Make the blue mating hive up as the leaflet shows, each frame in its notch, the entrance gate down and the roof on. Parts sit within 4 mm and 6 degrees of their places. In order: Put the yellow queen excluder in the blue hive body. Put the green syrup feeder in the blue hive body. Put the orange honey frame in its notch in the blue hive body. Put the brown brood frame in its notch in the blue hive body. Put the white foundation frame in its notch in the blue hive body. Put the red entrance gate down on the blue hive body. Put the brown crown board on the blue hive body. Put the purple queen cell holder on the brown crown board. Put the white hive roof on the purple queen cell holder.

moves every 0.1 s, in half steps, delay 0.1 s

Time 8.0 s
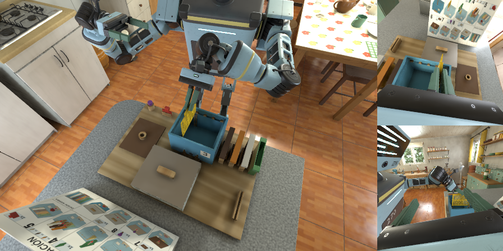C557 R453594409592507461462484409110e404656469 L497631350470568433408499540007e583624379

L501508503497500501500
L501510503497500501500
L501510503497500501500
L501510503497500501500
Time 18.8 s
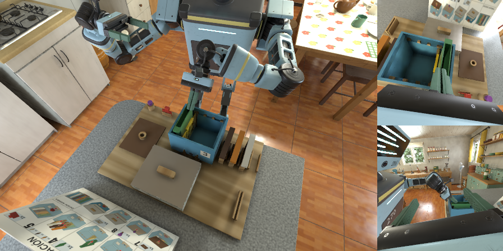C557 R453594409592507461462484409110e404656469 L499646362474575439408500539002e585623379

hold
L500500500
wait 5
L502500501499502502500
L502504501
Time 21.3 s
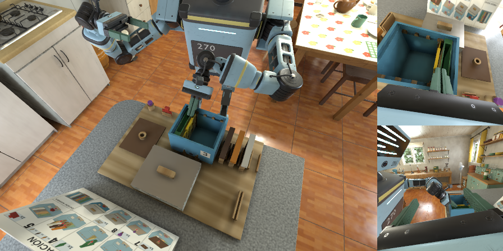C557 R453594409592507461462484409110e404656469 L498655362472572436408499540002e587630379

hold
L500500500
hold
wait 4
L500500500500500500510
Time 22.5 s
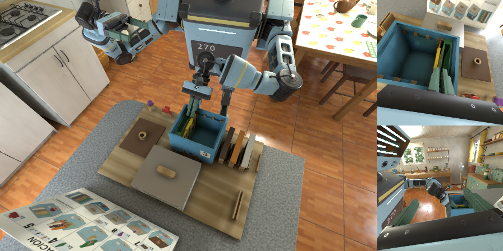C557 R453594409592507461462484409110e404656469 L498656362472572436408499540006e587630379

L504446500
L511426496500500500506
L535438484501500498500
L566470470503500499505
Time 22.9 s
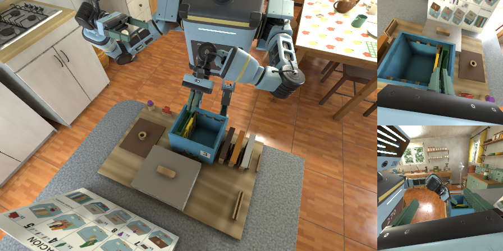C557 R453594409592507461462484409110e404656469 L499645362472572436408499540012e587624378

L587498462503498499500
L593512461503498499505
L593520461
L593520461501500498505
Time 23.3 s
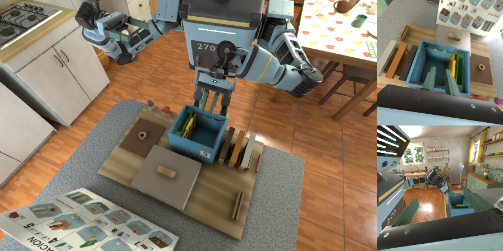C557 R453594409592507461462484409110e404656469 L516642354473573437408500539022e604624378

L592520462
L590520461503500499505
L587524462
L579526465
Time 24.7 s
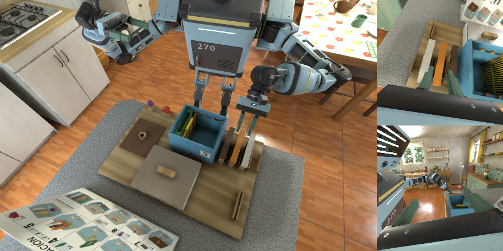C557 R453594409592507461462484409110e404656469 L549655341474575439408500539032e636631389

L501532503
L501536503
L502530501
L500518500
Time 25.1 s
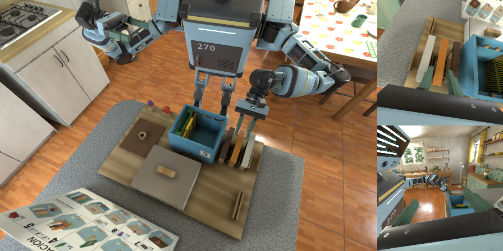C557 R453594409592507461462484409110e404656469 L549660341474575439408500539032e637634389

L500506500
hold
L500500500500500500468
hold
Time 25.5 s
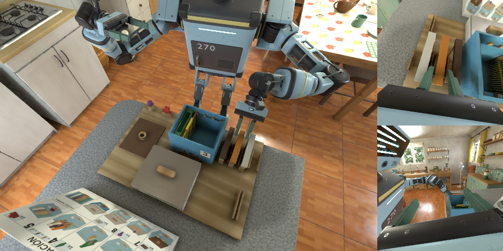C557 R453594409592507461462484409110e404656469 L549662341474575439408500539032e637635390

hold
hold
hold
hold
L500484500
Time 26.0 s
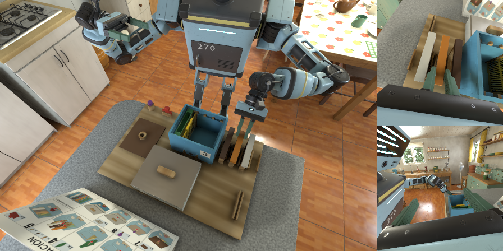C557 R453594409592507461462484409110e404656469 L549662341474575439408500539021e637635390

L500464500
L500436500
L500418500
L500406500
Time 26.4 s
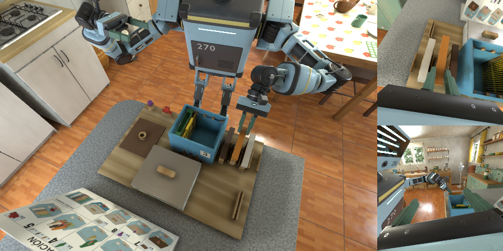C557 R453594409592507461462484409110e404656469 L549653341475575439408500539021e637631389

L496406503
L485406508
L469412514
L447428523e444452477
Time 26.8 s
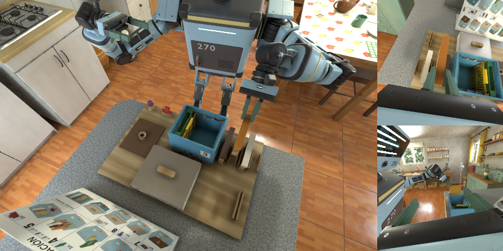C557 R453594409592507461462484409110e404656469 L548635342475575439408500539021e632622386

L430446530
L418460536
L415474538499502502500
L414490540
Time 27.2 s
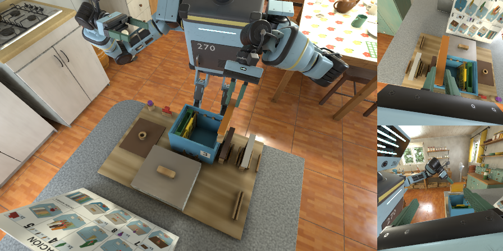C557 R453594409592507461462484409110e404656469 L531621349474575439408500539021e617613381

L415502538
L417512538
L426520533
L448524524
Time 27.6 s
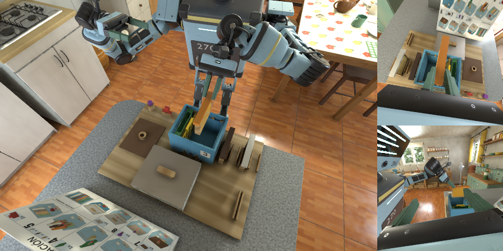C557 R453594409592507461462484409110e404656469 L513623357474575439408500539021e599610379

L476526513
L494516504
hold
L500500500
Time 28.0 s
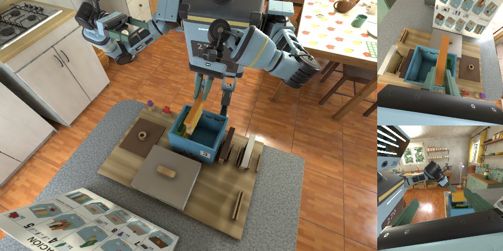C557 R453594409592507461462484409110e404656469 L507627360474575439408500539021e593612378

hold
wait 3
L500510500
L498526499500502500500
L499542497501502498500
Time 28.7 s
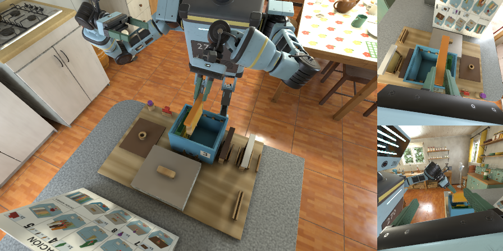C557 R453594409592507461462484409110e404656469 L507629360473575439408500540021e593612378

L501552498503500499500
L502558501504500500500
L501558503505500498500
L499546502
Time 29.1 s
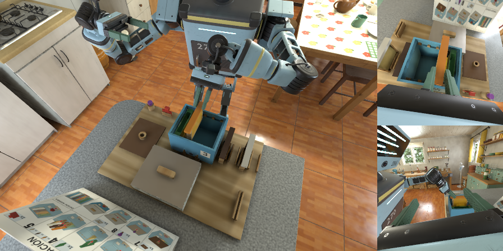C557 R453594409592507461462484409110e404656469 L507641359474577442408499540021e594619378

L500532500501500498500
L500516500
hold
hold
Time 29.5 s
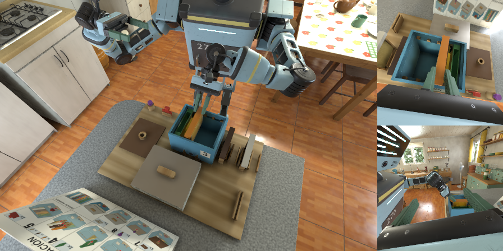C557 R453594409592507461462484409110e404656469 L507647359475578442408500540021e595623378

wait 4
L502500501
L502502501
L502504501
L500506500
L498508499
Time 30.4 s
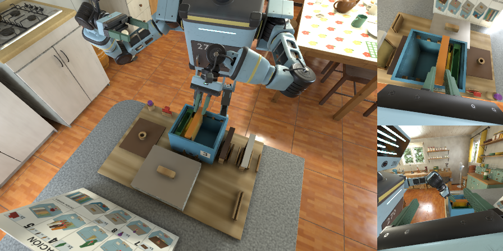C557 R453594409592507461462484409110e404656469 L507648360475578443408500540021e595623378

L499508497
L499508497499500502500
L500508500
L500510500496500503500
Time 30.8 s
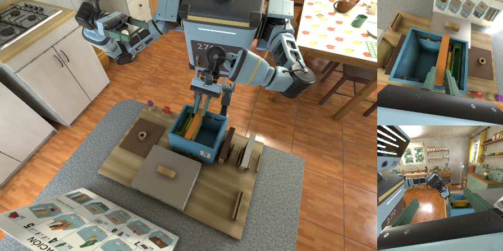C557 R453594409592507461462484409110e404656469 L507650359474578442408500540021e595624378

L500510500495500502500
L500508500495500502500
L500508500
L499510502497500501500
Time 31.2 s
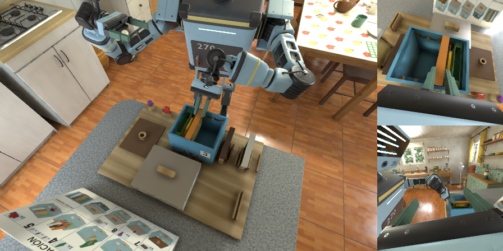C557 R453594409592507461462484409110e404656469 L507652359473576440408500540021e596626378

L500510500497500501500
L502510501
L503508499
L500508500
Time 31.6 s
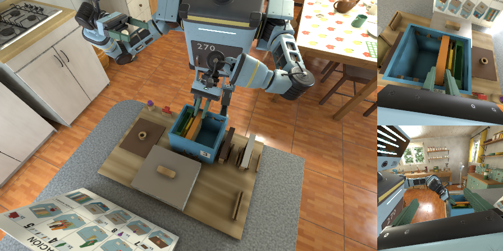C557 R453594409592507461462484409110e404656469 L507654360473575439408500540021e596627378

L500508500
L500510500
hold
hold
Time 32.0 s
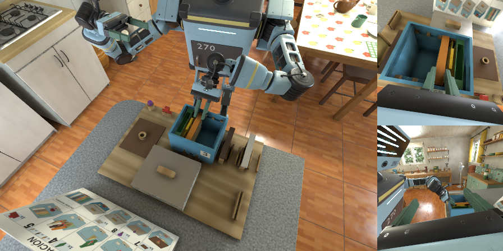C557 R453594409592507461462484409110e404656469 L507656359473575439408500540021e597628378

hold
L500504500500500500510
L500504500500500500505
hold
hold
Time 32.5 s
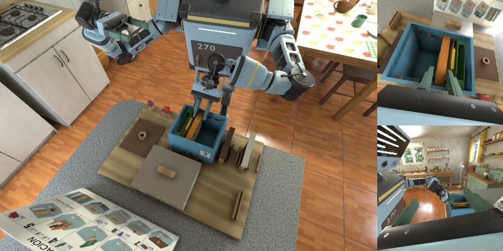C557 R453594409592507461462484409110e404656469 L508656359473574439408500540029e597628378

L500490500
L500474500
L503452499
L506430496
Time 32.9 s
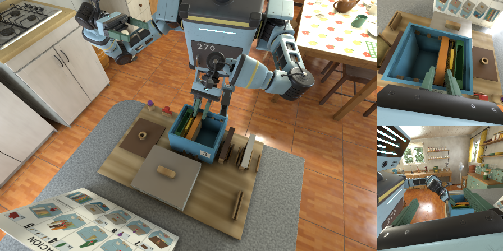C557 R453594409592507461462484409110e404656469 L507654359473574439408500540026e596627378

L527436486
L556468472
L579500461500498500500
L585518457
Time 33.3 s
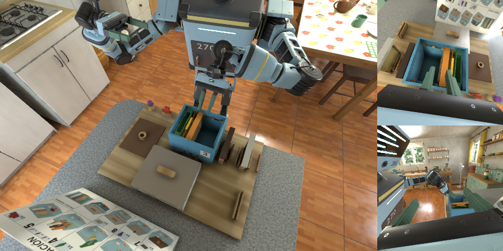C557 R453594410592507461462484409110e404656469 L514642356473574439408500540026e602621378

L583526458
L577528462
L563524466
L547516476
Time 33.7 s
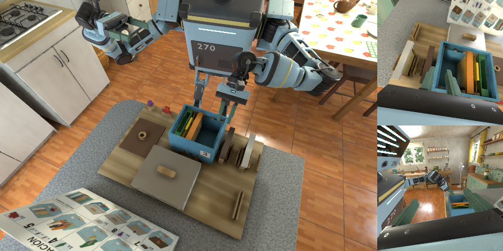C557 R453594409592507461462484409110e404656469 L532647347474574439408500539026e621625382

L528510487
L510504494
hold
L500500500
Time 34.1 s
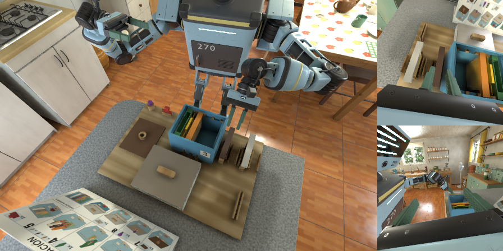C557 R453594409592507461462484409110e404656469 L539650344473574439408500539026e628627384

hold
hold
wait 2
L502516501500498500500
L504530500
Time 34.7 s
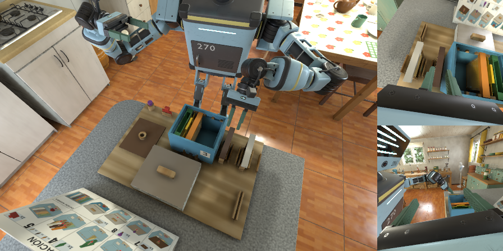C557 R453594409592507461462484409110e404656469 L539650344474574439408500539026e628627384

L504538500
L500538500
L496534503
L496528503
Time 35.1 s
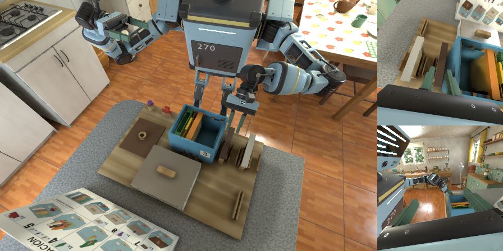C557 R453594409592507461462484409110e404656469 L539657344474574438408500538026e629631385

L499524502
L500522500
L500514500
hold
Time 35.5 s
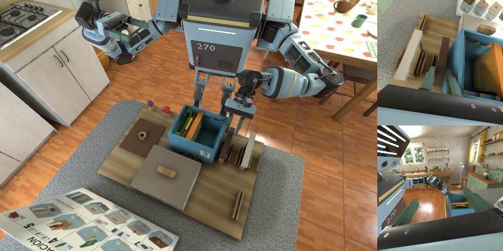C557 R453594409592507461462484409110e404656469 L539663344474574438408500539026e629633385

hold
L500500500500500500474
hold
hold
hold
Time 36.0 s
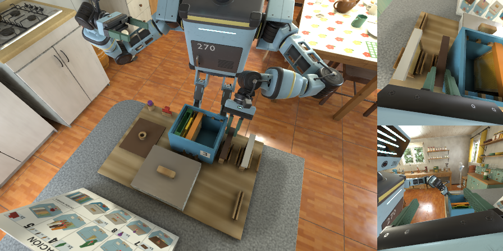C557 R453594409592507461462484409110e404656469 L539663344474574438408500539021e629634385

hold
hold
L500482500
L500462500e498474495
L499434502
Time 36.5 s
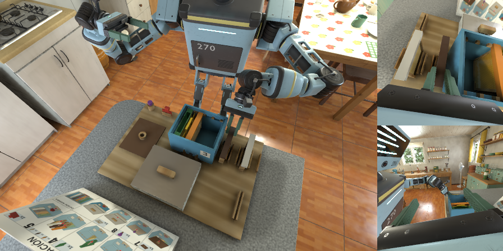C557 R453594409592507461462484409110e404656469 L539661344474574438408500538021e629633385

L500414500
L500400500
L497398501
L491400505
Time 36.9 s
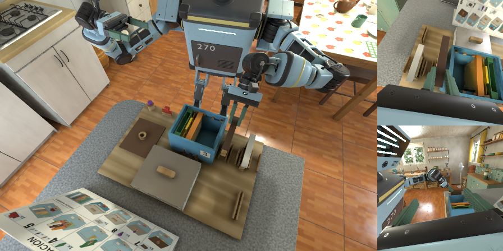C557 R453594409592507461462484409110e404656469 L539642344474575439408500538021e627624384

L477410511
L448438524
L423472536
L412492539
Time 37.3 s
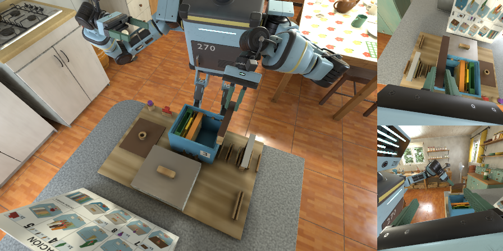C557 R453594409592507461462484409110e404656469 L531626348474575439408500538021e619614381

L417500538
L442514527
L471520515500502500500
L490516506
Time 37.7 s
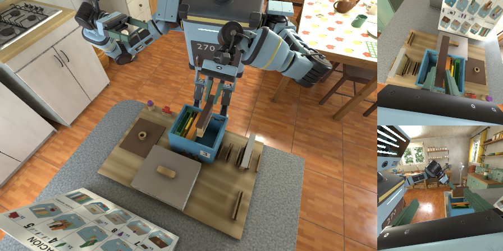C557 R453594409592507461462484409110e404656469 L515627355474575438408500538021e602611378

hold
hold
hold
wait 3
L498512499
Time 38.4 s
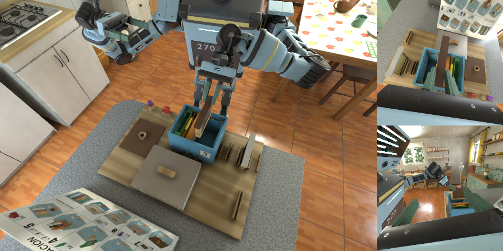C557 R453594409592507461462484409110e404656469 L515628355474575439408500539021e601612378

L498526499
L498544499503500499500
L500554500
L500560500504500497500
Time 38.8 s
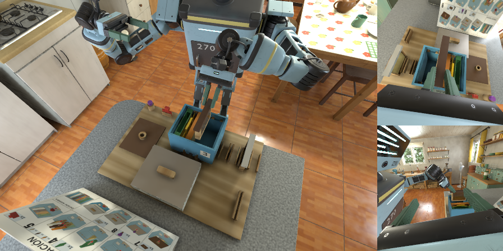C557 R453594409592507461462484409110e404656469 L515634355474575439408500539021e601615378

L500558500505500498500
L500546500
L502534501503500499500
L502516501
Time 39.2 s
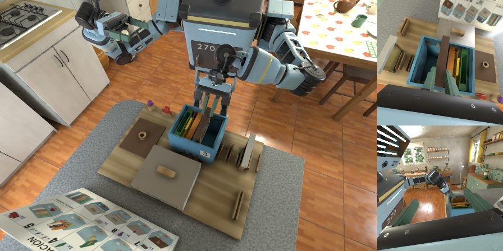C557 R453594409592507461462484409110e404656469 L515646355475577442408500539021e602622378

hold
hold
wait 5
L500502500
L500504500
